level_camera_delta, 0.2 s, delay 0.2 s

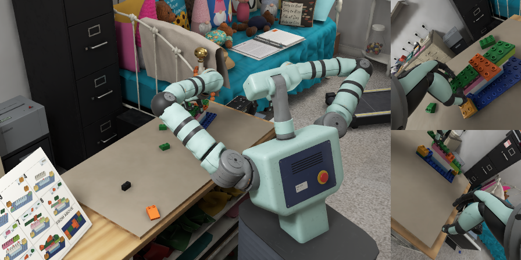R 275 997 1789, 0 100 0, -81 0 58, 50, tips 13 8 104, 20 71 106, 5 70 105. L -13 1002 1748, 7 100 5, 91 -5 -40, 16, tips 15 -20 91, 15 -60 91, 5 -38 53. Base. Camera 1092, 0 53 85, 100 1 0

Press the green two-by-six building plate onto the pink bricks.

R500500500500500500501t500500500i500500500m500501500 L500508501500500500485t501485493i502514494m500500500 B500500500
